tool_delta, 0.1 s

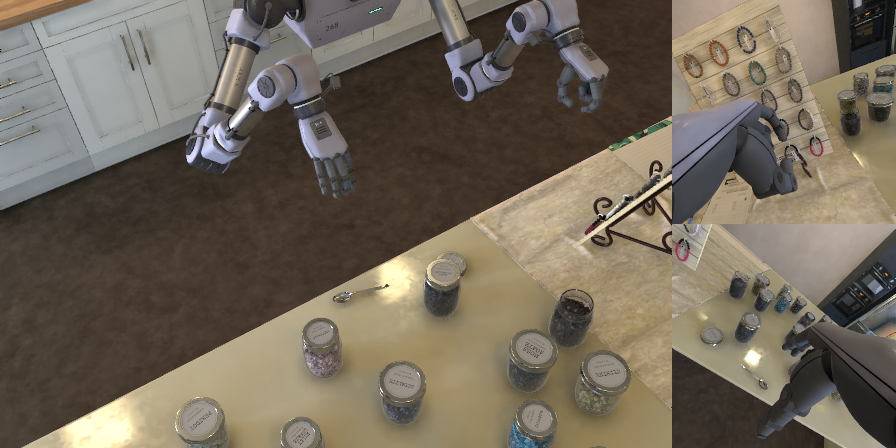R -66 1036 1073, 0 100 0, 50 0 -87, 96, tips 15 -12 123, 26 105 124, 5 106 125, -16 106 122, -40 102 103. L 463 1001 1194, -6 94 -32, -66 20 72, 14, tips 16 -27 108, 23 -67 109, 5 -44 74, -11 -40 66, -27 -37 60. Base. Camera 1335, -5 75 66, 100 6 0

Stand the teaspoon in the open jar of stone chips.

R499500500 L501500500500500500501t500500500i500500500m500500500r500500501l500500500 B498459494
